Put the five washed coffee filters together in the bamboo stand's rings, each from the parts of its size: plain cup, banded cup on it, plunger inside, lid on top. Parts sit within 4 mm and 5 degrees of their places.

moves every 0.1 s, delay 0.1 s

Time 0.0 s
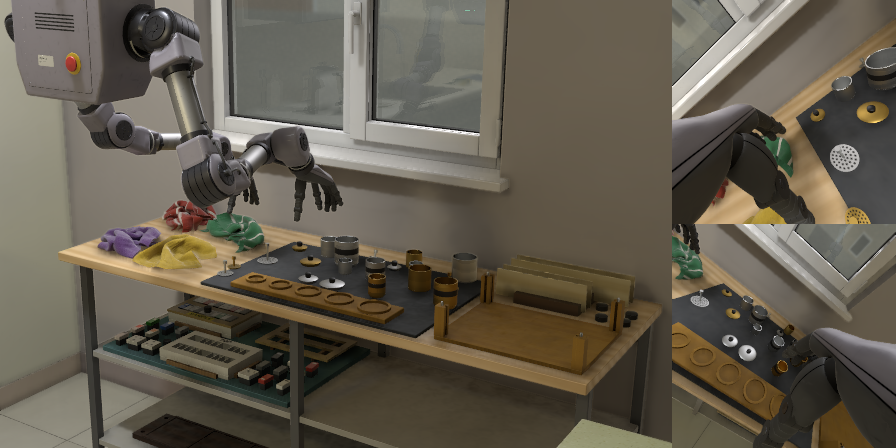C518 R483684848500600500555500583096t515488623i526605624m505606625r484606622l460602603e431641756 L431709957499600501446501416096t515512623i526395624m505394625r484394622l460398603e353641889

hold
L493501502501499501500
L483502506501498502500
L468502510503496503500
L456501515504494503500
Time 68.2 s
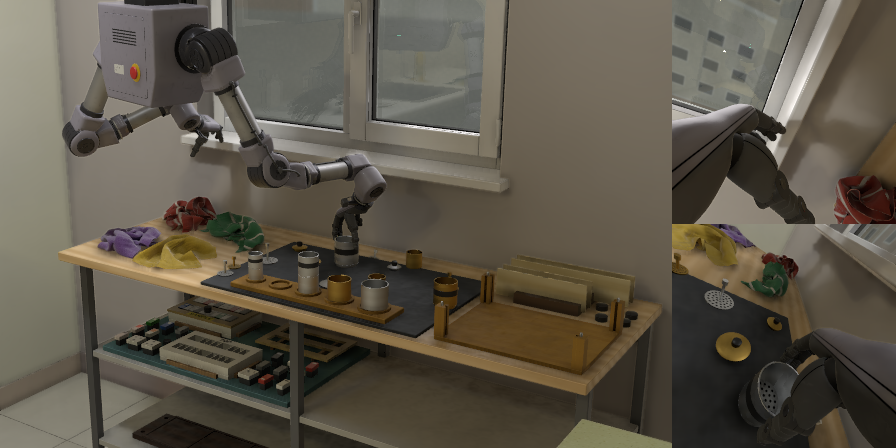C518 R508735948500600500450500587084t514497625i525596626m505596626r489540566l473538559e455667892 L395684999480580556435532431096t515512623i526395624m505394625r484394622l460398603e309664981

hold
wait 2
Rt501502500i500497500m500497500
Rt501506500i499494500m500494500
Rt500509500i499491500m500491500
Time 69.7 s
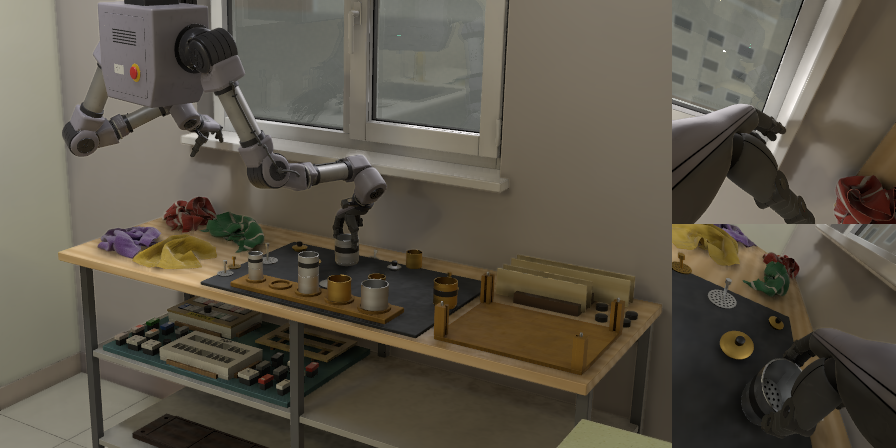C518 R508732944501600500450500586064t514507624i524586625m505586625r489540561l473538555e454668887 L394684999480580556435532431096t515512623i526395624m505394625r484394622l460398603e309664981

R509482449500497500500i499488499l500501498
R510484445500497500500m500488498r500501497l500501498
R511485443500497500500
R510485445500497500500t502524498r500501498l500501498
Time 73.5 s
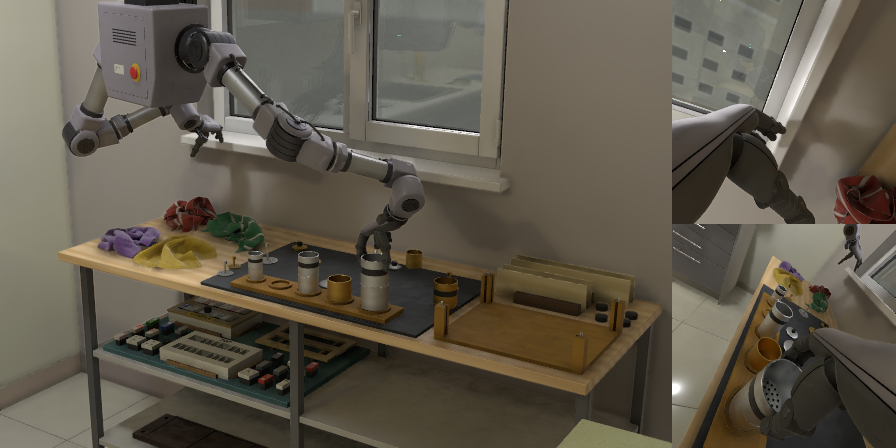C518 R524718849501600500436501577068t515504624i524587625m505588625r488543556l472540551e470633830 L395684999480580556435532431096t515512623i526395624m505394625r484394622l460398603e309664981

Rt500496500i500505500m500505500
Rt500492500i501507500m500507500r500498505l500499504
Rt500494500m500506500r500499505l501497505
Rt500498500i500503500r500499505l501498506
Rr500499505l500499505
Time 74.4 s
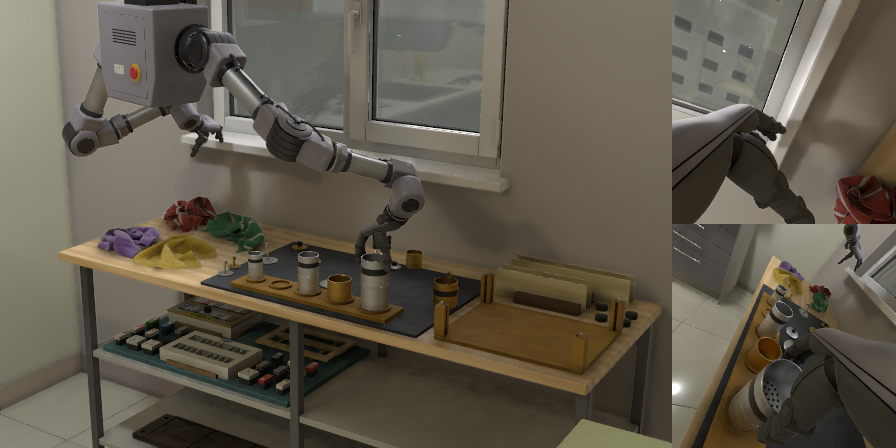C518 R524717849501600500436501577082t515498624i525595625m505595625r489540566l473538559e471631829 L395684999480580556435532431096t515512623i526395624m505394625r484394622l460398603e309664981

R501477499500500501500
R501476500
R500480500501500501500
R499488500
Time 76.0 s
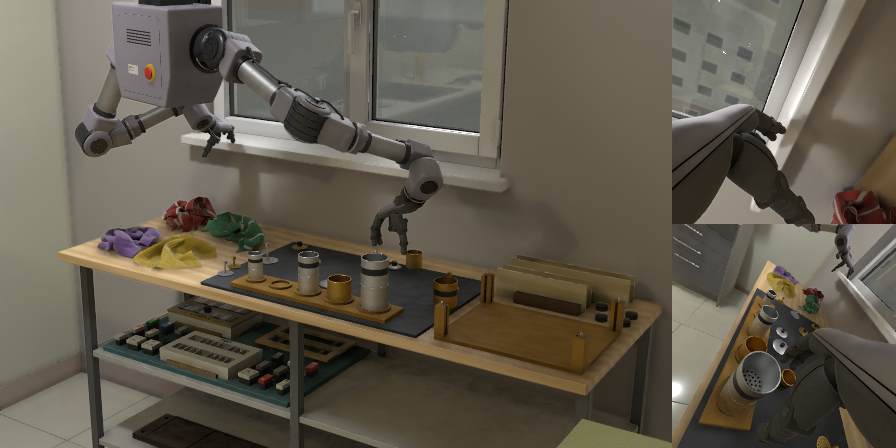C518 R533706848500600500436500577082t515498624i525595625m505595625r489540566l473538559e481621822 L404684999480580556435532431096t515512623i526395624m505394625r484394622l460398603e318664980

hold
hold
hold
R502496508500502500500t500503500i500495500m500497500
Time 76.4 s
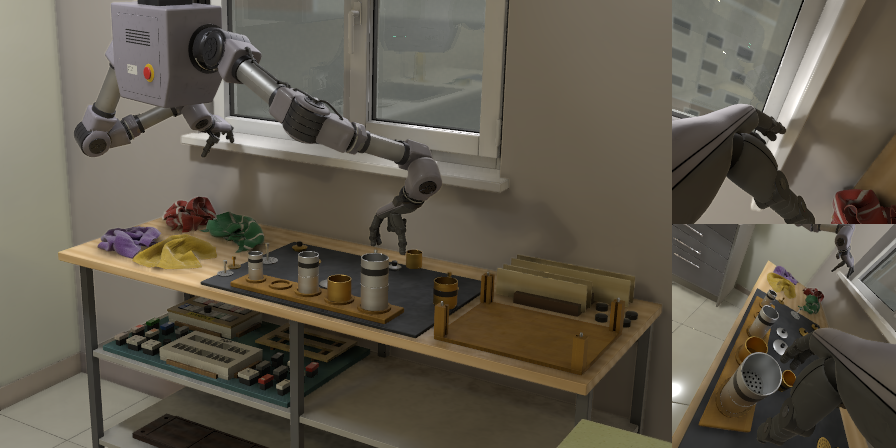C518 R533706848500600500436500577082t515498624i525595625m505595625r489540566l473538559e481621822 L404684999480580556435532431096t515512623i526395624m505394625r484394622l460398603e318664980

R504494517500505500500t500506500i499494500m500495500
R508499532500510500500t500509500i499494500m500495500
R511507544500515500500t500504500i499494500m500495500
R513513553500519500500t500504500m500495500
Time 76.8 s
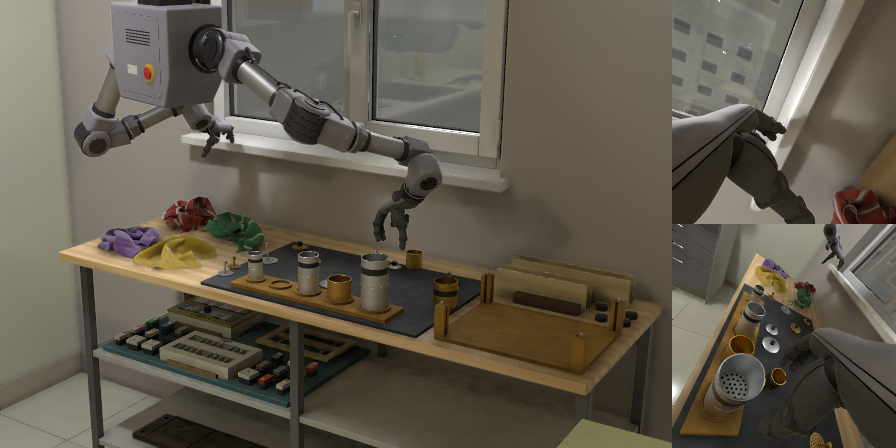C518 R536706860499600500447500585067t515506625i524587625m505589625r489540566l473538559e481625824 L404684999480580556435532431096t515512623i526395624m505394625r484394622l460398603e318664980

R513515555500520500500m500498500
R513515554500519499500t500510500i500495500m500496500r500500499l500500499
R513515554501519499500t500501500i500500501m500498500r500500501l500500501
R514515555501520499500t500505500i500498500m500496500r500499500l500500501
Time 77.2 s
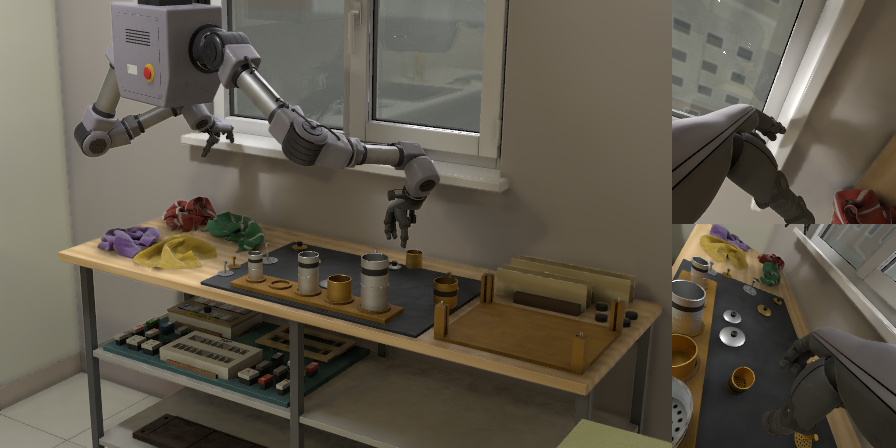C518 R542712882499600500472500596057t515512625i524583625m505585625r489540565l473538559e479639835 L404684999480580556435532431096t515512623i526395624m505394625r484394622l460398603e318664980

R514515555500520499500t500497500i500502500m500501500r500500501
R513515555500520499500m500501500
R513515554500520499500
R513515553500520499500
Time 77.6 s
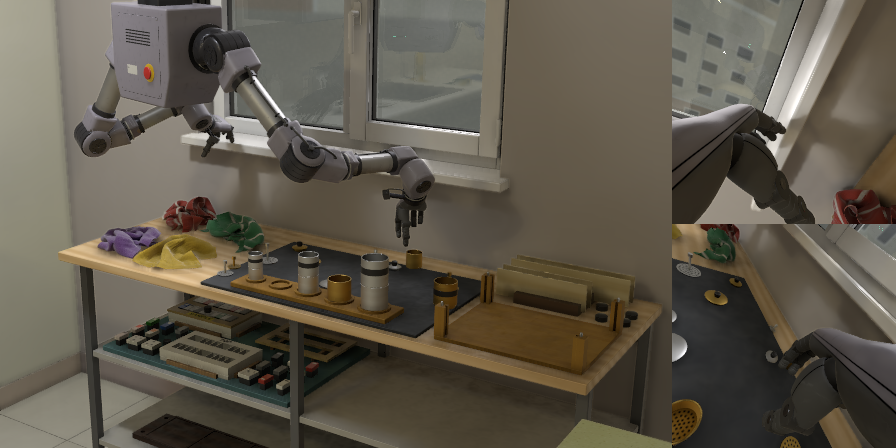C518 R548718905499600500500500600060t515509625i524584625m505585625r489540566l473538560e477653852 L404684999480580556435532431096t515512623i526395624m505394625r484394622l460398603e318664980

R513515554500520499500
R513516554500519499500
R513517554499519499500
R512517551499519499500
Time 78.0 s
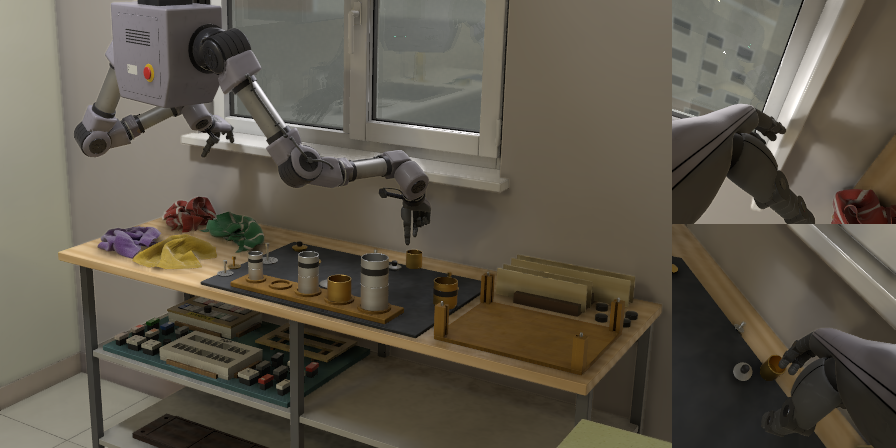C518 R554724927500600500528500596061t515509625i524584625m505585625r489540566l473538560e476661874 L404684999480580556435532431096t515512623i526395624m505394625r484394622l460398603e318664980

R511518547500518499500
R508518535500515499500
R505517523499511499500
R502512510
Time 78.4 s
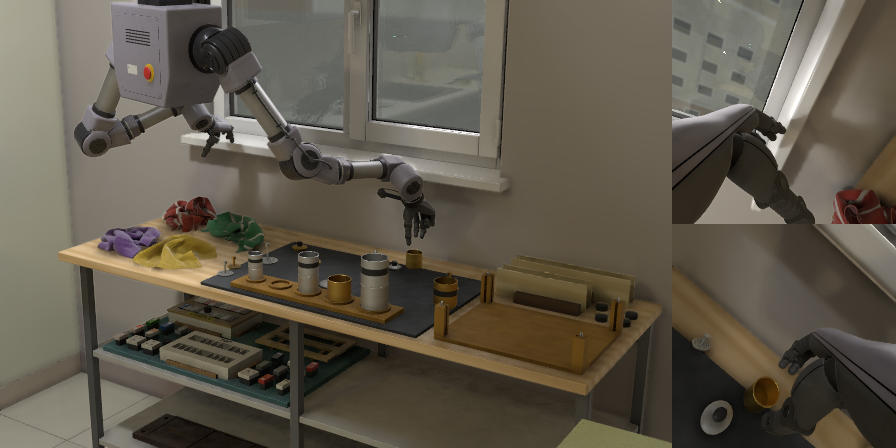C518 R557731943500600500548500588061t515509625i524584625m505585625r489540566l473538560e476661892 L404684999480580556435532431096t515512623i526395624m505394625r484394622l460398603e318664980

hold
R501501499500500500500
hold
hold
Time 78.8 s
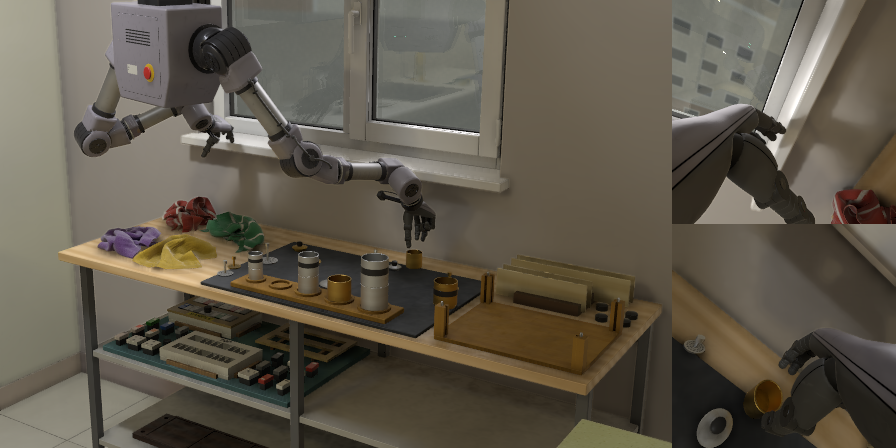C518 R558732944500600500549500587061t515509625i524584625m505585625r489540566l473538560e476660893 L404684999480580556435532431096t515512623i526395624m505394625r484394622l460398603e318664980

R500508499
R500516499
R500522500
R500524500500501499500
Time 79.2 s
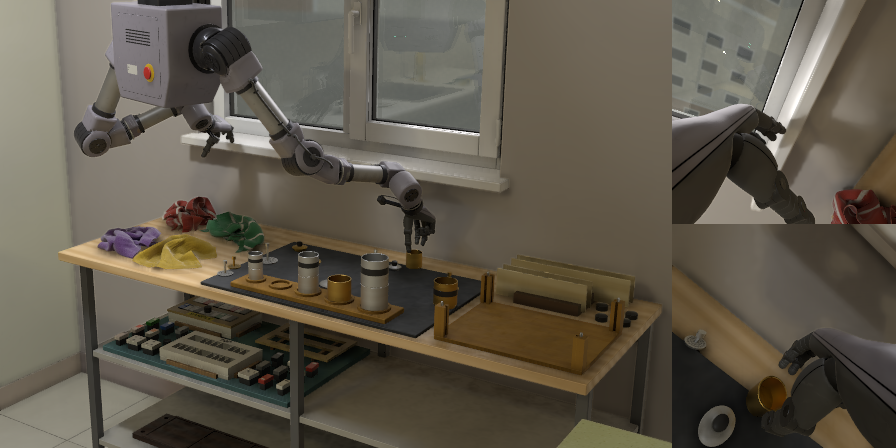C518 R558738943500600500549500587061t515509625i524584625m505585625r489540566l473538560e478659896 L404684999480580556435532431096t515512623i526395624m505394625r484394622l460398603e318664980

R500521501
R500516500
R500509500
hold
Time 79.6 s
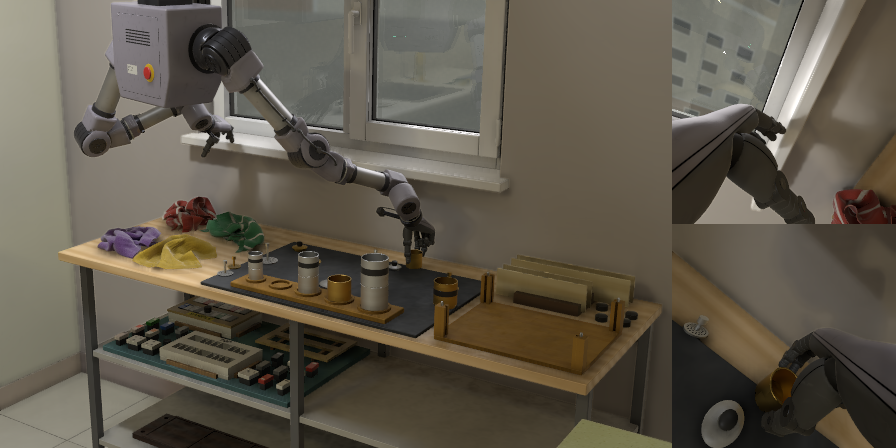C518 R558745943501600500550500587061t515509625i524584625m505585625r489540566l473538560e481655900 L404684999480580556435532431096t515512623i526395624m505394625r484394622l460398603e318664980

hold
hold
Rt500501500i500498500m500498500
Rt500505500i500495500m500495500
Rt500508500i499492500m500492500
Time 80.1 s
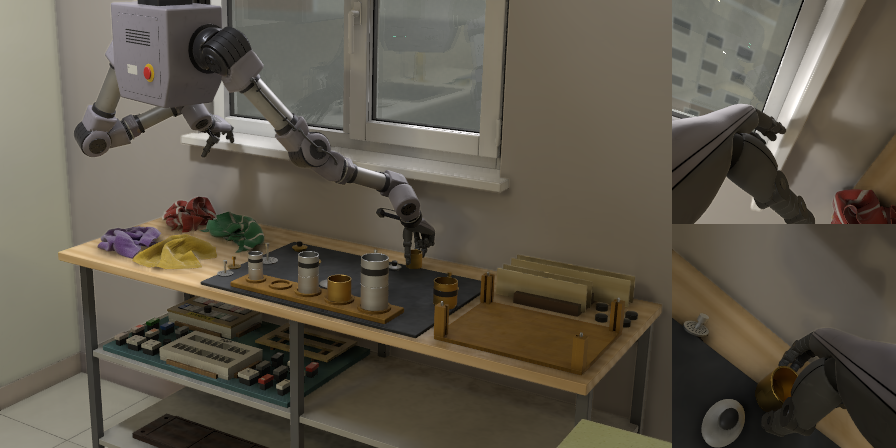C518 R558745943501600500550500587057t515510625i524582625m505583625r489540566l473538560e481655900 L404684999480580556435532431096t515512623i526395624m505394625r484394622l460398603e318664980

Rt500510500i499490500m500490500
Rt500500499i500499500m500499500
Rt500506499i500497499m500497499r500500499l500500499
Rt501515497i500494499m500494498r500500497l500500497
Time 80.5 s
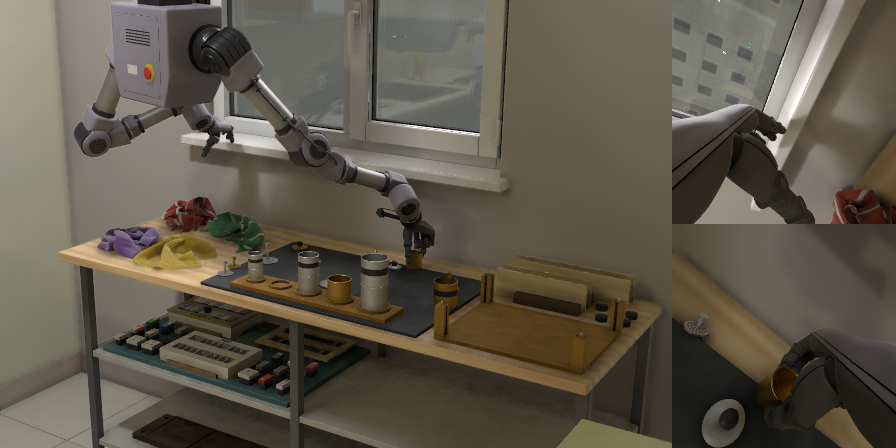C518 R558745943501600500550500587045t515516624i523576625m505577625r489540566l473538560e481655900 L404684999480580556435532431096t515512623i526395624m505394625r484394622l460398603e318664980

Rt501523495i499488498m500489497
R500498500r500500497l500500497
R500488500500499500500t502521496i499487498m500488498r500500497l500500498
R497478498500498500500r500500497l500500498
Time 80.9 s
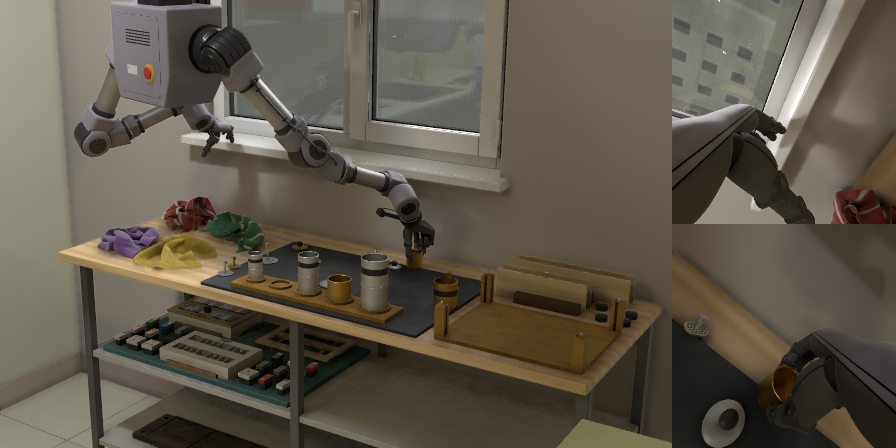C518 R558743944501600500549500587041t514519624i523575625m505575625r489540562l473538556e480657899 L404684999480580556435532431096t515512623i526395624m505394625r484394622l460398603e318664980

R488470492500496500500m500489497r500500497l500500498
R476467486500495500500t503522495i499489498r500500497l500500498
R463473479500494501500
R454483474500493501500r500501497l500501498
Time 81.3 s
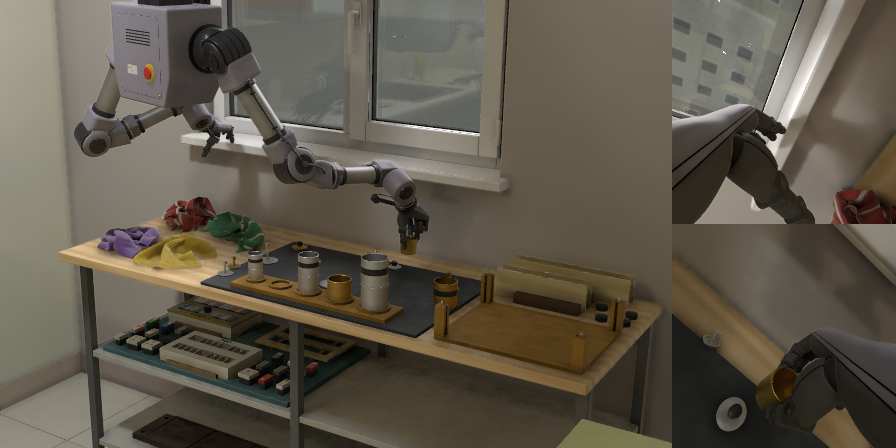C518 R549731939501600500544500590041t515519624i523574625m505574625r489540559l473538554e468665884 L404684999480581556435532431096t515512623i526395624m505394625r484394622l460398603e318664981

R449489471500493501500
R448493471500493501500
R448494471500492501500r500501499l500501499
R449495471500493501500
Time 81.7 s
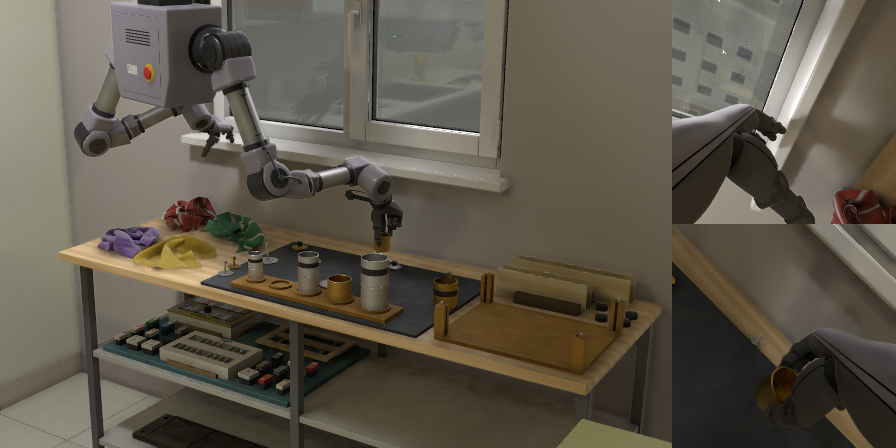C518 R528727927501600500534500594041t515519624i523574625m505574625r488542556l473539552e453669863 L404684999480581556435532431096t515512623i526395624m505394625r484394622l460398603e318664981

R449495470500493501500
R448495470500493501500
R449494471500492501500
R450495471501493501500
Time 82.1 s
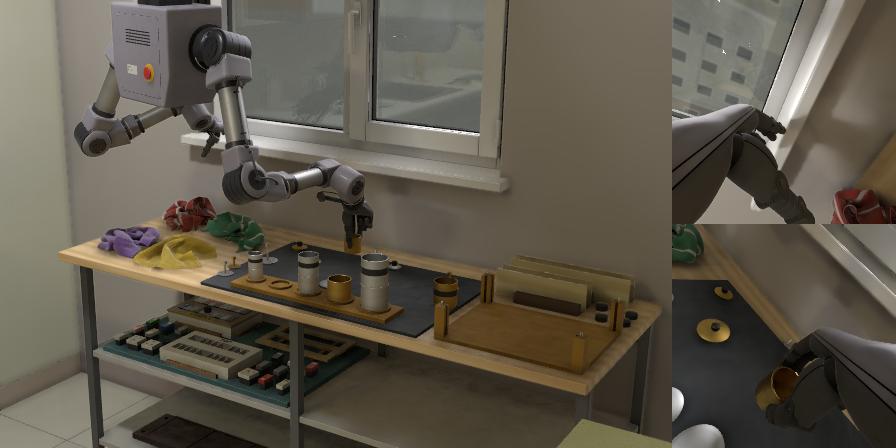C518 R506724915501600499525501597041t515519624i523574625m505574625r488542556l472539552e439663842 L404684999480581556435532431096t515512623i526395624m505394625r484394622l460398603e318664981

R450495471501493501500
R449494471500493501500
R448494471500493500500
R450495472500493500500
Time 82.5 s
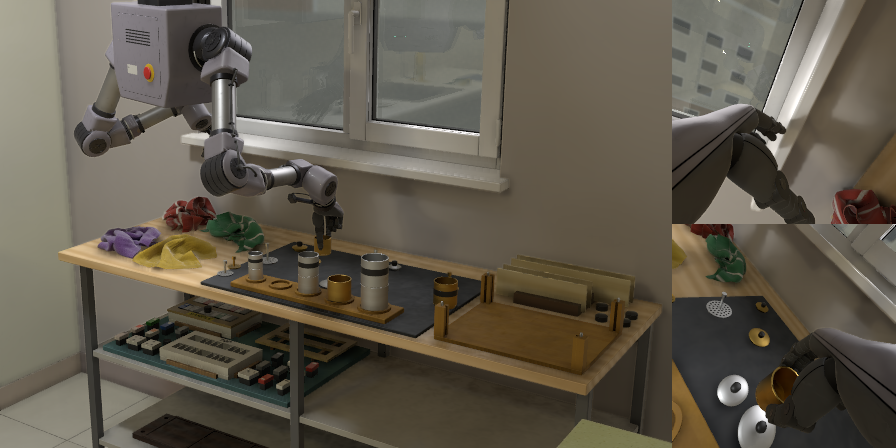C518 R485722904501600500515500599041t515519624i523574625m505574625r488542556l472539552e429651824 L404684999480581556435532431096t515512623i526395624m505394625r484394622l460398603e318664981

R450498472500493501500
R450503471500493501500
R460518477500493501500
R472533484500493500500
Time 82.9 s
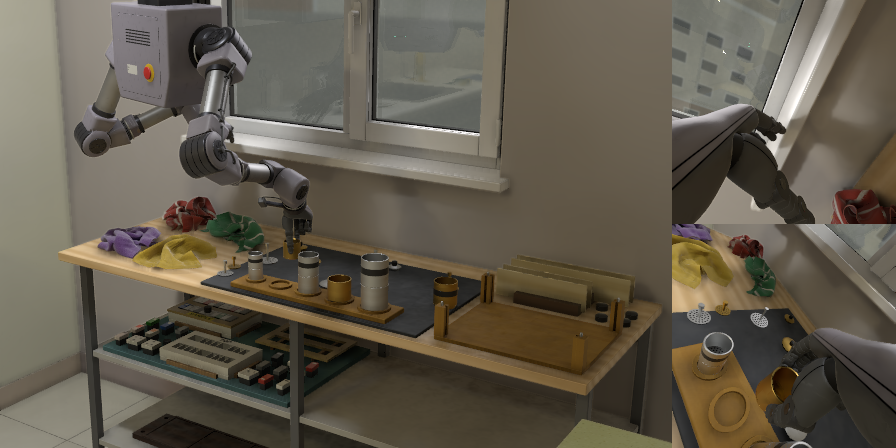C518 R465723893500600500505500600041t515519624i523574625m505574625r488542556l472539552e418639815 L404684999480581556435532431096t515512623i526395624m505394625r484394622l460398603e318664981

R485537493500494500500
R494531498500496501500
R500518500
R501507500
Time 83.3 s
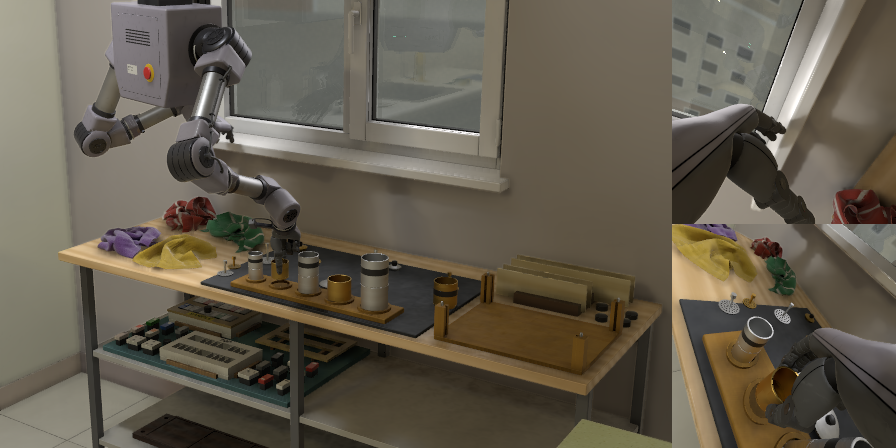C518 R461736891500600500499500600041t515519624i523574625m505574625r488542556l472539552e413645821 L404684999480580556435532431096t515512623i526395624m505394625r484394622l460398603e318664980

hold
hold
R500503499
R500506499
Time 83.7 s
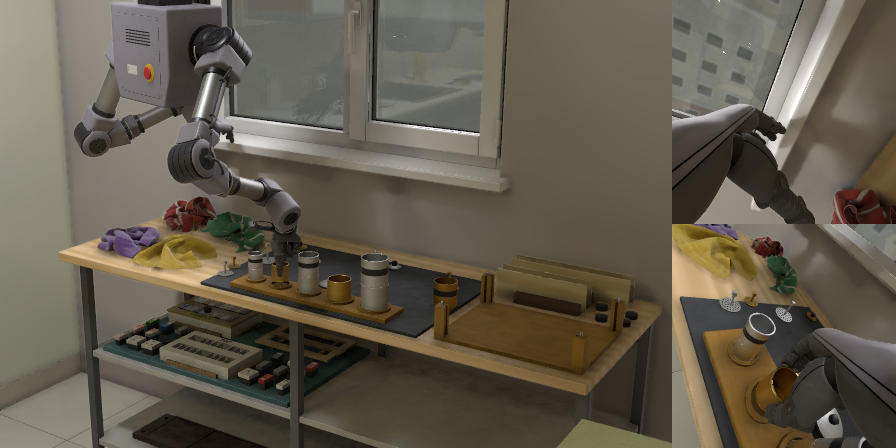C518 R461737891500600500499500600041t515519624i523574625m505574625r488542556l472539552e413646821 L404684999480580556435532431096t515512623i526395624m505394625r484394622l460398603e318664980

R500508499
R500508500
R501507500
R501506500
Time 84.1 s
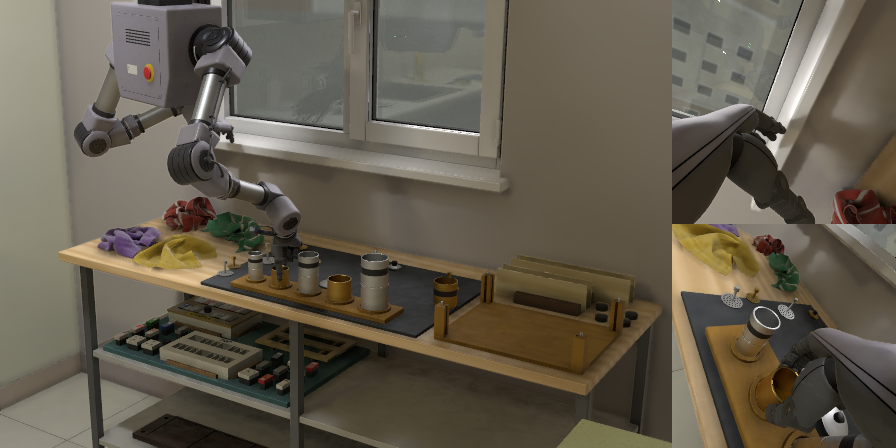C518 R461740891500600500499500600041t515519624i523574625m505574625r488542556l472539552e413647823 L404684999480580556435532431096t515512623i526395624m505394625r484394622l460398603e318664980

R500504500
hold
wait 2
Rt501512498i500494499m500495499
Rt500499500i500499500m500499500
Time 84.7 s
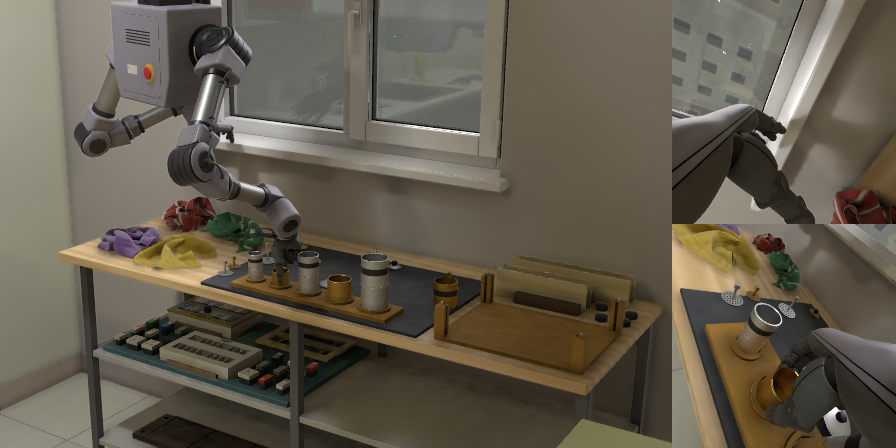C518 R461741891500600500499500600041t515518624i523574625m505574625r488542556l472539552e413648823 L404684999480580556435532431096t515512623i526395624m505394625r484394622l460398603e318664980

Ri500501500m500501500
hold
Rt500501500i500501500m500501500
Rt500499500i500501500m500501500
Rt500496500i501505500m500505500
Rt500492500i501508500m500510500r500499505l500499504
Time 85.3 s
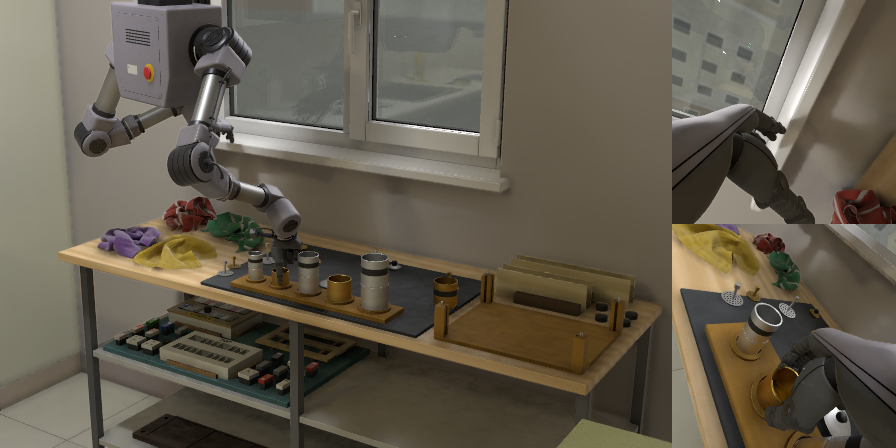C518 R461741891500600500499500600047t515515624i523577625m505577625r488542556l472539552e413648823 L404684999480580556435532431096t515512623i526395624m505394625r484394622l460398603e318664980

Ri501508500m500508500
Rt500496500r500500506l500499505
Rr500499505l500499504
Rr500499505l500499503
